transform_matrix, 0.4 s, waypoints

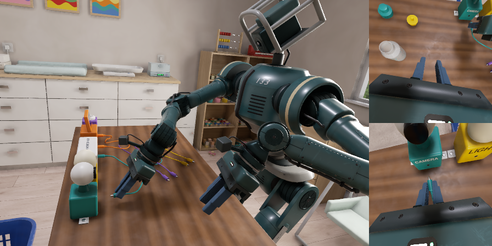R 585 118 47, 58 3 -81, 6 -100 0, 11. L 411 327 136, 56 -12 -82, -22 -98 0, 26. Base. Camera 641 738 476, -33 -89 -32, -94 32 9
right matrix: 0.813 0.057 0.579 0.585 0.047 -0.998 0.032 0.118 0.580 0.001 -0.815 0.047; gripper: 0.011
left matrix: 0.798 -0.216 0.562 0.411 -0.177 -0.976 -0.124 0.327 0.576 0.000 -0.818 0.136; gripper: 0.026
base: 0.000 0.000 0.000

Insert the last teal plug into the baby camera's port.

right matrix: 0.815 0.004 0.580 0.594 0.004 -1.000 0.002 0.117 0.580 0.001 -0.815 0.041; gripper: 0.000
base: 0.000 0.000 -0.001
